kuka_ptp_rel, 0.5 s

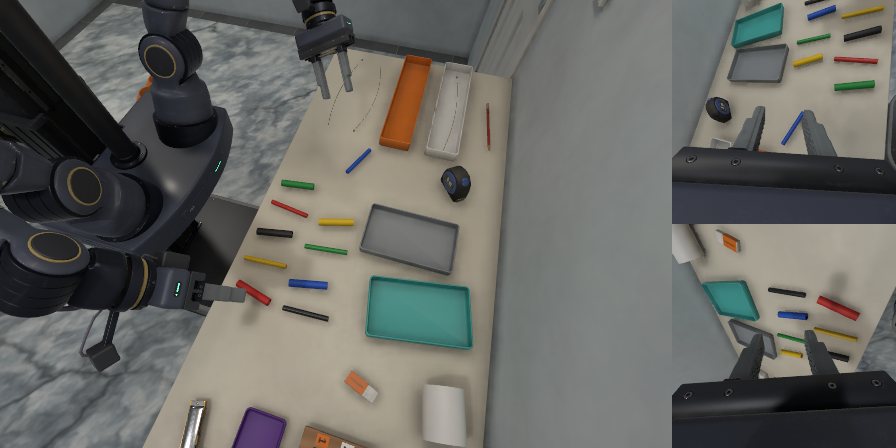R joints 68 -3 49 116 22 38 47, 438 -282 169, 53 30 -79, -84 1 -55, 46. L joints 11 7 3 110 36 44 53, 476 176 195, 44 -62 -65, -88 -15 -45, 42. Torso joints 426. Camera 647 -368 662, -15 45 -88, 96 30 -1

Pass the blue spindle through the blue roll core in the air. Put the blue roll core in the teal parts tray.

R: PTP_REL {A1 -15.25, A2 12.33, A3 4.66, A4 2.24, A5 -51.20, A6 -4.59, A7 15.28}
L: PTP_REL {A1 -12.67, A2 6.28, A3 -4.46, A4 1.36, A5 -27.83, A6 -14.18, A7 17.02}
